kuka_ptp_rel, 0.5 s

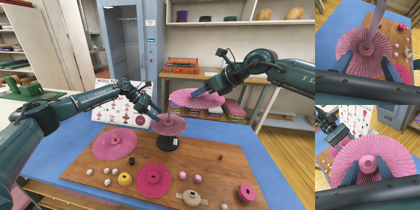R joints 101 27 -85 79 -76 52 -8, 596 13 332, 38 66 -65, 87 -50 0, 43. L joints 83 44 -80 68 -53 66 -64, 596 174 195, 14 -75 -65, -98 -19 1, 70. Torso joints 392. Base. Camera 115 26 527, 83 27 -48, 30 -95 0

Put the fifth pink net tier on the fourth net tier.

R: PTP_REL {A1 1.24, A2 -15.95, A3 -1.91, A4 -12.61, A5 -1.71, A6 -2.22, A7 3.84}
R: GRIP(33.8)
L: PTP_REL {A1 1.65, A2 12.54, A3 -0.61, A4 0.53, A5 3.27, A6 9.42, A7 -7.92}
